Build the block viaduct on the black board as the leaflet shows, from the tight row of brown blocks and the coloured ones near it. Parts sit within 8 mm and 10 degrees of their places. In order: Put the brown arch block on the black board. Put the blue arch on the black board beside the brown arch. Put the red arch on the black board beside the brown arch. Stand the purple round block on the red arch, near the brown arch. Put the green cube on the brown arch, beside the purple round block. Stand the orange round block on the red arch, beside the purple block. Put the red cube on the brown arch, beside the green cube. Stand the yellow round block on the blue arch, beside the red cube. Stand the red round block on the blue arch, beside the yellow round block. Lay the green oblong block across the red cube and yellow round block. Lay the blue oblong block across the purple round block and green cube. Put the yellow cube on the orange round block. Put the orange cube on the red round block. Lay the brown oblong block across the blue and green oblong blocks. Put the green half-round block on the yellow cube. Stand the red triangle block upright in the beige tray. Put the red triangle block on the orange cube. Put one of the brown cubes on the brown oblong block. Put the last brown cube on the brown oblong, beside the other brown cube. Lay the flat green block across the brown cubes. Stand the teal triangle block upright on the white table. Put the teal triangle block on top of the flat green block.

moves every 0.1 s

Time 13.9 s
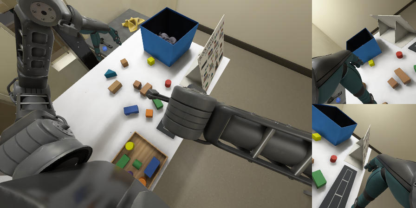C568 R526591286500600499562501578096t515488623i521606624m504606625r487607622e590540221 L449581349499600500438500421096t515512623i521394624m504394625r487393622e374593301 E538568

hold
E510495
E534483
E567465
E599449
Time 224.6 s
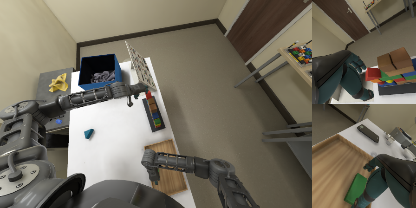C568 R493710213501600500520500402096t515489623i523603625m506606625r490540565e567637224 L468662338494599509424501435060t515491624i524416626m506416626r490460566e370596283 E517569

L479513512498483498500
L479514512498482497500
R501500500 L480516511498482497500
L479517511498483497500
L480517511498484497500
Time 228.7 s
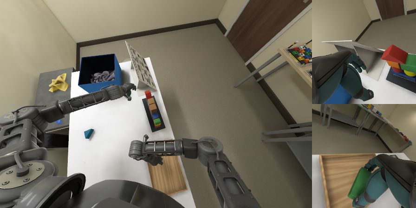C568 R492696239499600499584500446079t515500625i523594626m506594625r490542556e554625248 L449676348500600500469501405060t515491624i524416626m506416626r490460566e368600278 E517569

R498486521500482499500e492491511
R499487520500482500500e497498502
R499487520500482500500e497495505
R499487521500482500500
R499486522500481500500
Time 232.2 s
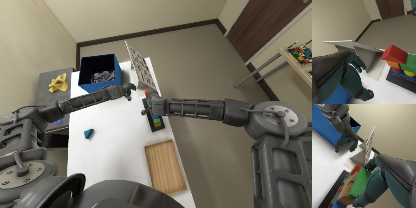C568 R489658320501600499471501596079t515500625i523594626m506594625r490543556e575572269 L449677348500600500469501405060t515491624i524416626m506416626r490460566e368600278 E517569

R499506510500497501500
hold
hold
hold
hold
R499505499t504546494i499474500m499475497
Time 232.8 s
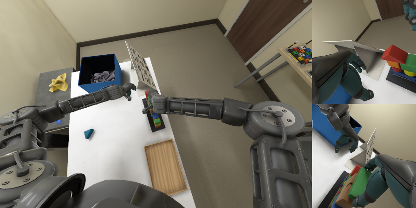C568 R489659322501600499470501595079t515500625i523594626m506594625r490543556e575573269 L449676348500600500469501405060t515491624i524416626m506416626r490460566e368600278 E517569

R498510498500499500500
R499511498
R500508499
R500507500
R500506500
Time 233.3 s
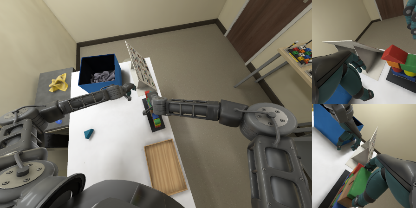C568 R489664321501600499469501595079t517500625i524594626m506594625r490543556e574576269 L449677348500600500469501405060t515491624i524416626m506416626r490460566e368600278 E517569

R500503500
hold
Rt501547494
hold
Rt500536497i499480500m500481498 L499500499500499500500t500499500m500501500
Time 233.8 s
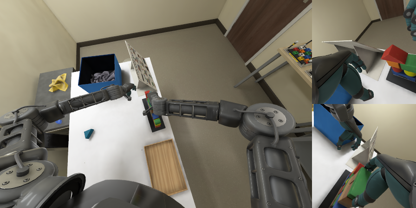C568 R489664321500600499469501595079t517500625i524594626m506594625r490543556e574576269 L449677348500600500469501405060t515491624i524416626m506416626r490460566e368600278 E517569

Rt500512501i500493501m500494500 L493502495500497500500t500492500i500503500m500504499r500500499
Rt500499500i500501500m500501500 L485504489499493500500t500499500i500500499m500501500r500501500
Rt500497500i500503500m500503500 L474507481498488499500t500490499i500505500m500505499r500500499
Rt500496500i500504500m500505500 L466510476498484499500t500502500i501500500m500499500r500500501
Rt499495500i500504500m500507500r500498504 L462511473498483499500t500503500i500500501
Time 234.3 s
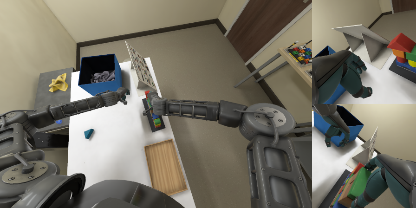C568 R489665321500600499469501595089t517495625i524598626m506598625r490543556e574576269 L436680339502600499489499401051t515485624i524419625m506419625r490460566e362596272 E517569

R500499500i500504500m500505500r500499505 L461511472497482499500i500498500
R500491500r500499505 L461511472497482499500
R500482500r500499506 L461511472497482499500
R500474500r500499505 L461511472497482499500
R499471500r500499504 L461511473497482499500
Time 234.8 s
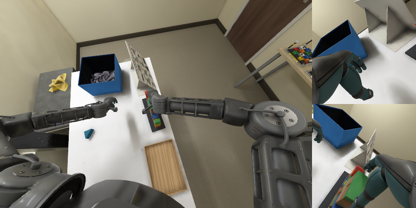C568 R489656321500600499469501595095t516491624i524602626m506602625r490541564e575572269 L415686324506600495523494403057t515489624i524417625m506418625r490460566e354585265 E517569

R500475500 L462511472497482499500
R500482501 L462511472497482499500
R500491500 L461511472497482499500
L461511472497482499500
R500500500 L461511472497482499500
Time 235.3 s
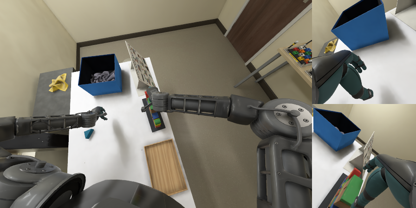C568 R489650321501600499469501595095t516491624i524602626m506602625r490540565e577567269 L393691309510599493554489416057t515489624i524417625m506418625r490460566e350573262 E517569

Rt499500500 L461511471497482499500
L461511472498482499500
L461511472498482499500
L461511472497482499500
L461511472497482499500
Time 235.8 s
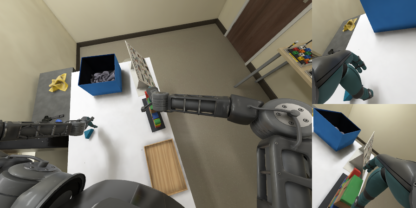C568 R489650322501600499469501595095t515491624i524602626m506602625r490540565e576567269 L372697293515599493578484440057t515489624i524417625m506418625r490460566e349566261 E517569

L462511472497482499500
L463510473497483499500
L470509478497485500500
L479508484498487500500
L487510489
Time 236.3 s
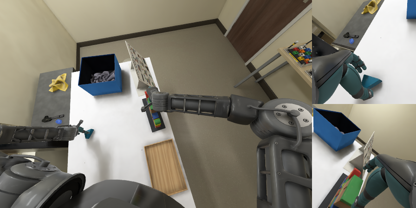C568 R489650322501600499469501595095t515491624i524602626m506602625r490540565e576567269 L356702282519598494592481465057t515489624i524417625m506418625r490460566e349565260 E517569

L491512493499498500500
L495508496
hold
hold
hold
L500506501
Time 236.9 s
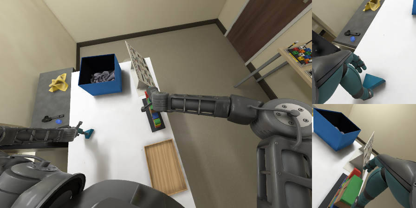C568 R489650322501600499469501595095t515491624i524602626m506602625r490540565e576567269 L354705280519598493592480465057t515489624i524417625m506418625r490460566e349567260 E517569

L500512501
L500515501
L500515501500501500500
L500514501
L500511500
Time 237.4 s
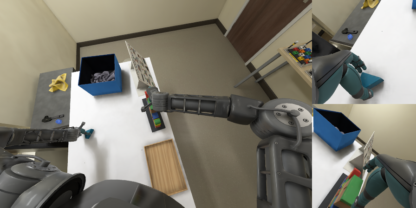C568 R489650322501600499469501595095t515491624i524602626m506602625r490540565e576567269 L354713281519598493591480465057t515489624i524417625m506418625r490460566e349575259 E517569

L500506500
L500502500
hold
hold
L500500500t500487500i500512500m500512500
hold
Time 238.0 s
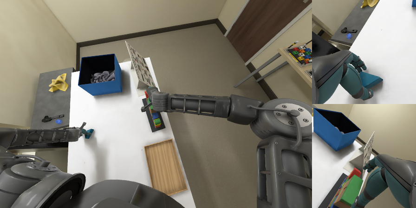C568 R489650322501600499469501595095t515491624i524602626m506602625r490540565e576567269 L354714281519598493591480465052t515487624i524419626m506420625r490460566e350576259 E517569

Lt500488500i500512500m500512500
Lt500496499i500502499m500502499r500500499
Lt501481495i499508498m500508497r500500497
Lt503465487i498515496m500515494
Lt504460483i497520494m500519492r500500497
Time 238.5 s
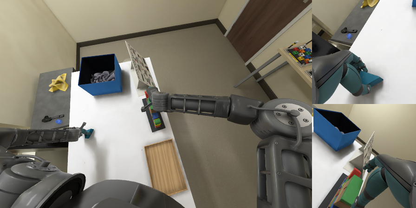C568 R489650322501600499469501595095t515491624i524602626m506602625r490540565e576567269 L354714281519598493591480465033t515476624i524429625m506428625r490460564e350576259 E517569

Lm500520492r500500497
L501495501t505461483i497522493m500524490
L502485503r500500497
L505481508501500503500t504464485m500523491r500499497
L512485515503500508500t504467487i496520495m499521492
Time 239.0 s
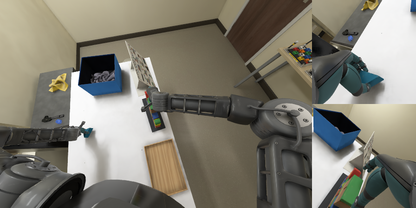C568 R489650322501600499469501595095t515491624i524602626m506602625r490540565e576567269 L355709283517598494592482465031t515474623i526429625m506428625r490459560e349572260 E517569

L521492523504500512500t503470489i496517495m500518493r500499497
L527498531505500514500t503473491i496515496m500516494
R500500500 L529500536506500516500t503477493i497513497m501514495r500499498e509539504
L529501536506500517500t502479494i497512497m501513496
L530501537506500517500t502480494r500499499
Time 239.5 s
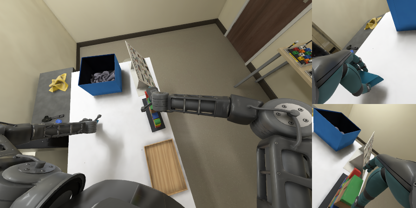C568 R489650322501600499469501595095t515491624i524602626m506602625r490540565e576567269 L368707299490599504593511464031t515475624i525429625m505429625r490458556e353588261 E517569

L529502536506500517500t502480495
L529502537507500517500
L529502536507501517500t502476493i497513497m501514495
L529502536507500517500t502475492
L529502536507500517500e545537519
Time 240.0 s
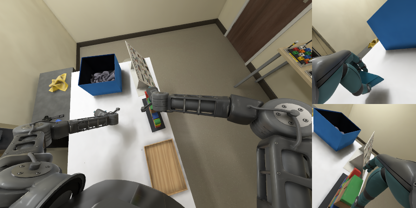C568 R489650321501600499469501595095t515491624i524602626m506602625r490540565e576567269 L383708319459590516584544468031t516475624i525430625m505429625r490457556e370614267 E517569

L527502533506500517500
L521502527506500516500
L516504519505500512500
L512507515
L507506511
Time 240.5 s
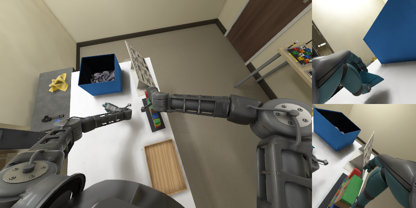C568 R489650321501600499469501595095t515491624i524602626m506602625r490540565e576567269 L393710333439576523571565473031t516475624i525429625m505429626r490457556e392626274 E517569

L503502505500501500500t502477493
hold
hold
hold
L499505500
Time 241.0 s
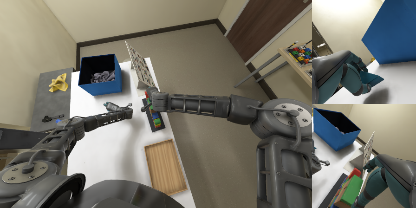C568 R489650322501600499469501595095t515491624i524602626m506602625r490540565e576567269 L394710334439576523571565473031t516475624i525429625m505429626r490457556e393627274 E517569

L498509499501499501500
L499511499
L499511500500499501500
L499509500500499501500
L499507499t502478494
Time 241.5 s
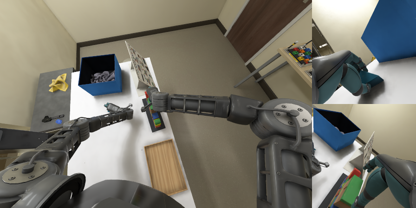C568 R489650322501600499469501595095t515491624i524602626m506602625r490540565e576567269 L393714334437574523570567475031t515474624i525429625m505428625r490457556e398630274 E517569

L500507498500500500500t502478494i497515496m501515494
Lt503478493i497517495m501517493
hold
Lt503477492i496518495m500519493
R502499499 L502505498t502481494i497514496m500515495
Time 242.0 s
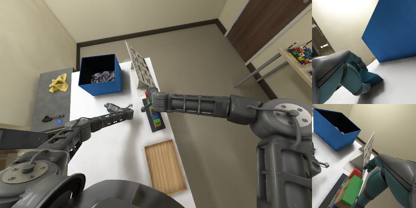C568 R489650322501600499469501595095t515491624i524602626m506602625r490540565e576567269 L393715334436573524569568475030t515473623i525428625m505427625r490457556e399630273 E517569

R508495500 L506505497t501494499i499505500m500505499
R514489501 L510504495t500501500i500499500m501499500
R521484501 L513503494t500504500i500497500m501497500
R524482501 L513500494t500506500i500496500m500496500
R525482502 L510496496499500497500t500518501i499488500m500487500r500502504
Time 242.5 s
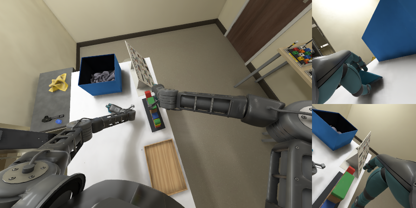C568 R498643322500600499469501595095t515491624i524602626m506602625r490540566e583562266 L398715332437574523570567475041t515478624i526423626m505422625r490457556e401631273 E517569

R524481502 L506492498498500495500t500519500i498487499m501486499r500503506
R524481502 L501485500497500491500t500512500i498492499m501492500r500503507e472485502
R524481502 L498481500495500486500t500503500i499500500m501501500r500501506e462479502
R523480502 L495484502494500483500e463478499
R524481502 L494491502493500482500t500498500m500503500r500499503e468479497
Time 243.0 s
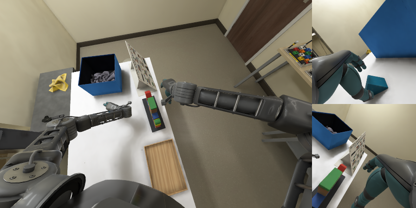C568 R511632323500600500469500595095t515491624i524602626m506602625r490540566e594555258 L398708332457589516583546470063t515492624i524415625m507414625r490460565e386623273 E517569

R525482502500500499500 L494496502493500482500t500499500
R524482502 L494497503494500482500
R518486502 L493498503494500482500
R512491501 L492498503493500482500
R505496500 L493498503494500484500
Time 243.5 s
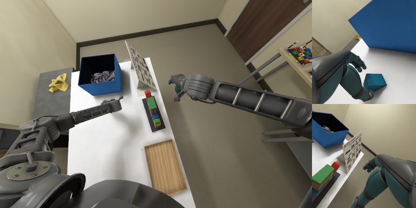C568 R521624324501600500469501595095t515491624i524602626m506602625r490540566e601551251 L395707333488599504593512466061t515491624i524415626m506415625r490460566e372612271 E517569

L494499503496500487500
L497499502497500491500
R501500500 L498499501498500495500
hold
R500500500
hold
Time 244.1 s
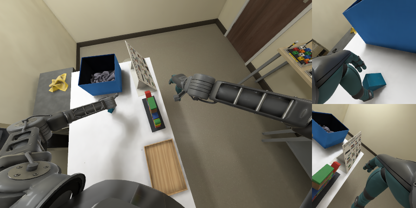C568 R521624324501600499469501595095t515491624i524602626m506602625r490540566e601550251 L395707334500600500594500466061t515491624i524415626m506415625r490460566e368608270 E517569

hold
L497502500500503500500
L495505500500505500500
L494509500500505500500
L494512500500505500500
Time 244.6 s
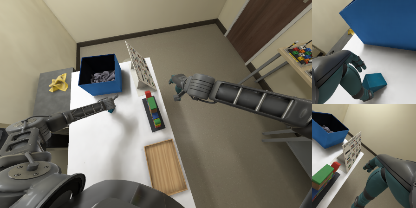C568 R521624324501600500469501595095t515491624i524602626m506602625r490540566e601550251 L393710334500600500592500460061t515491624i524415626m506415625r490460566e367608269 E517569

L497515500
L499516500
L501515500
L500513500e506505503
L500507500
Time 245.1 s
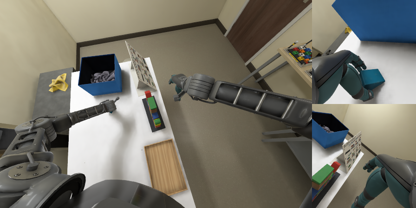C568 R521624324501600499469501595095t515491624i524602626m506602625r490540566e601550251 L392718334500600500591500458061t515491624i524415626m506415625r490460566e370611270 E517569

hold
hold
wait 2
Lt500488500i500512500m500512500
hold
Lt500489500i500512500m500512500
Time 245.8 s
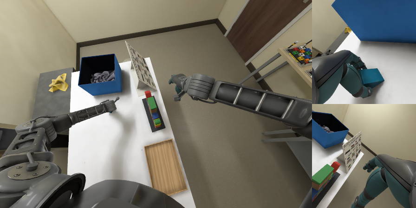C568 R521624324501600500469501595095t515491624i524602626m506602625r490540566e601550251 L392718334500600500591500458042t515482624i524425626m506425625r490460566e370611270 E517569

L500501500t500496499i499503499m500502499
Lt502480496i499509498m500508497r500500498
Lt504464488i498517495m499515494r500500497
Lt505458484i498521494m499520493
Lt504460484r500500497
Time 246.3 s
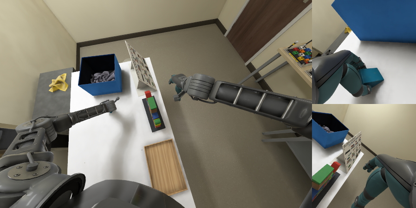C568 R521624324501600500469501595095t515491624i524602626m506602625r490540566e601550251 L392718334500600500591500458037t515478624i524427625m506427624r490460563e370611270 E517569

L501493500t504458483i497524493m499522492r500500497
L502482500t504460485i497523494m499521493
L505476500500503500500t504464487i498521495m499519494r500500497
L511476499500508500500t503468490i499517496m500516495
L516478498500512500500t502475493i499514497m500512497r500499497
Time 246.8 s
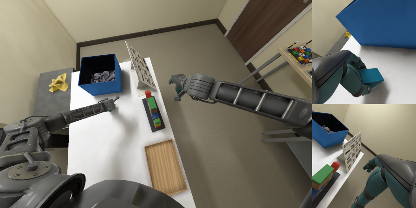C568 R521624324501600500469501595095t515491624i524602626m506602625r490540566e601550251 L396708333500600500587500451037t515479624i524427625m506427625r490459559e366607269 E517569

L519481498500516500500t501481496i499511498m500509498r500499497
L521482498500518500500t501485497i499508498m500508498
L523481497500519500500t501487497m500507498r500499498
L524480497500519500500t501485497
L525480498500519500500t501479495i499510498m500510497r500499500
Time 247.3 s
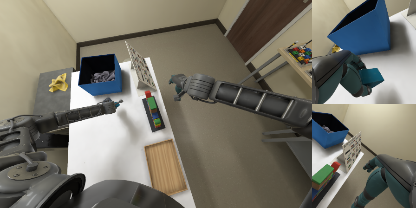C568 R521624324501600499469501595095t515491624i524602626m506602625r490540566e601550251 L407698332499600500568500427038t515480624i524427625m506427625r490458556e362600269 E517569

L525480498500519499500t503469490i499515496m499514495
L525480498500519499500t503465488i498518496m499517494r500499500
L524480497500518500500t503464488m499518494
L525480497500518500500i498519495
L524479498500519500500t503467489i498518495m500517494
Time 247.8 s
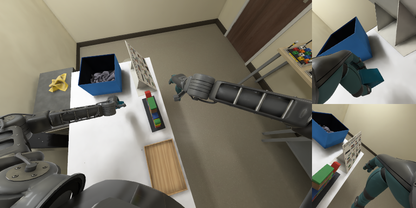C568 R521624324501600500469501595095t515491624i524602626m506602625r490540566e601550251 L422686330499600500535500406037t514480624i524428625m506428625r490457556e360595269 E517569

L524479498500519500500t503470491i499515496m500514495
L524480497500519499500t503475493i499513497m500512496
L525480497500519499500t502478495i499511498m499511497
L525480498501518500500t502480495i498510498m499510497
L525480498501518500500t502481496i498509498m499509497
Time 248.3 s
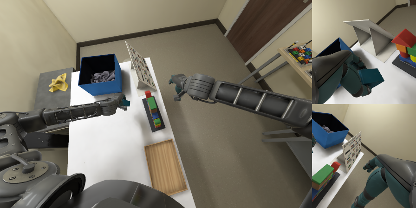C568 R521624324501600500469501595095t515491624i524602626m506602625r490540566e601550251 L436675329499600501500501400038t514480624i524428625m506427625r490457556e359591270 E517569

L525480497500519499500t502482496i499509498
L524479498500519499500t502478495i499511498m500510497e500491506
L524479498500519500500t503473493i499513497m500512496
L525479497500519500500t503471492i498514497m499513496
L524480497500519500500
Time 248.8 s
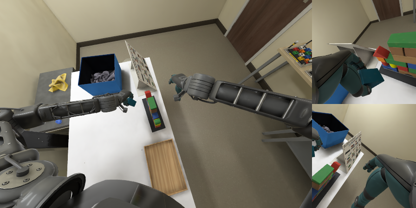C568 R521624324501600500469501595095t515491624i524602626m506602625r490540566e601550251 L448665328499600501468500405037t515480624i524428625m506428625r490457556e359588273 E517569

L524480498500519500500
L523482498500518500500
L521485497500518499500
L518487498500519499500t503473493i499514497m500513496
L516488499500519500500
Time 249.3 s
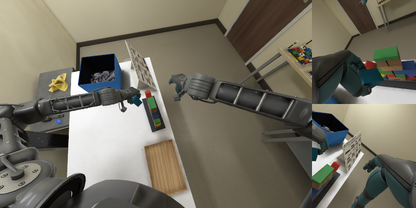C568 R521624324501600500469501595095t515491624i524602626m506602625r490540566e601550251 L460655326500600501434500425037t515480624i523428626m506428625r490457556e361587276 E517569

L521488498500518500500
L531485496500518500500t502474493i499513497m500512496
L537485496500518500500t502475493i499512497
L537490497500518500500
L533495497500519500500t502476494m500511497
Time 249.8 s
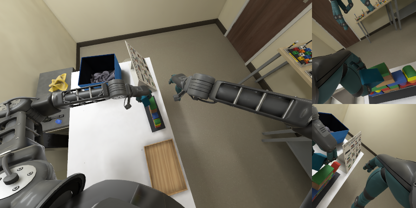C568 R521624324501600500469501595095t515491624i524602626m506602625r490540566e601550251 L478649324499600501412500452037t515480624i524428625m506428625r490457556e370592285 E517569

L527499497500519500500
L521502498500514499500e516503513
L516506498500508499500e513504509
L510505499
L505503499500501500500
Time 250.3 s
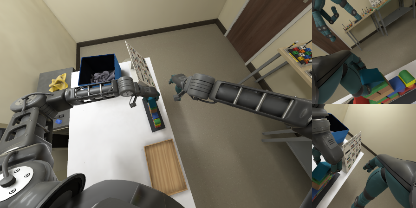C568 R521624324501600499469501595095t515491624i524602626m506602625r490540566e601550251 L487651323500600501405500469038t515480624i524428625m506427625r490457556e378596291 E517569

hold
hold
hold
L500505502501499500500
L500510503502498501500
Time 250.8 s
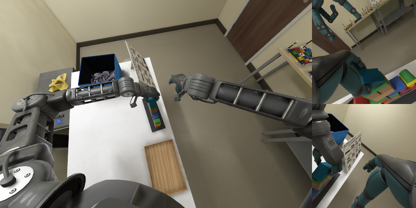C568 R521624324501600500469501595095t515491624i524602626m506602625r490540566e601550251 L487653324500600502405500468038t515480624i524428625m506427625r490457556e378596291 E517569

L500511502
L500509501
L500507500
L500505500
L500503500
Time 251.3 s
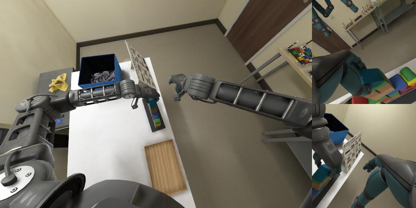C568 R521624324501600500469501595095t515491624i524602626m506602625r490540566e601550251 L487656324499600502405500468037t515480624i524428625m507427625r490457556e379598291 E517569

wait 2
Lt501487498i499506499m500506498
Lt500501500i500501500m500501500
Lt500502500i500498500m500498500
Lt500504500i500496500m500496500
Lt500509500i500489500m500489500r500501502
Lt500513500i500486500m500486500r500502506
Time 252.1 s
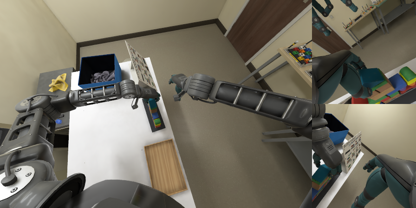C568 R521624324501600499469501595095t515491624i524602626m506602625r490540566e601550251 L487657324499600502405500468053t514487624i524420626m507420625r490457557e379598291 E517569

Lt500509500i500490500m500490500r500503507
Lr500502506
Lr500501504
Lr500500503
L500495500
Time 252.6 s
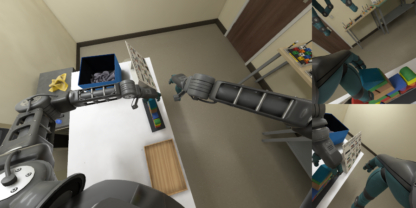C568 R521624324501600500469501595095t515491624i524602626m506602625r490540566e601550251 L487657324499600502405500468067t514494624i524413626m507413625r490460565e379598291 E517569

L499486501
L496477504500499500500
L493472508500497500500
L490473511500495500500
L488475513499495499500
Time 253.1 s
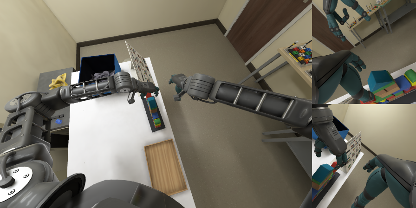C568 R521624324501600500469501595095t515491624i524602626m506602625r490540566e601550251 L484644328499600502407500463067t514494624i524413626m507413625r490460566e376593291 E517569

L487477513499494499500
L487478515500494500500
L487478515500494500500
L487478515499494500500
L487478514499495500500
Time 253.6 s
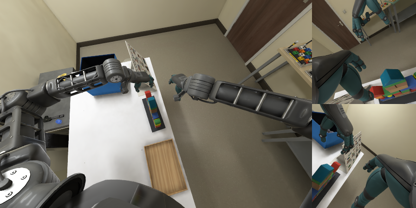C568 R521624324501600500469501595095t515491624i524602626m506602625r490540566e601550251 L477631336500600501412500452067t514494624i524413626m507413625r490460566e372587290 E517569

L487478514499495500500
L488481512500495500500
L492486509500496500500
L496493505
L498497502
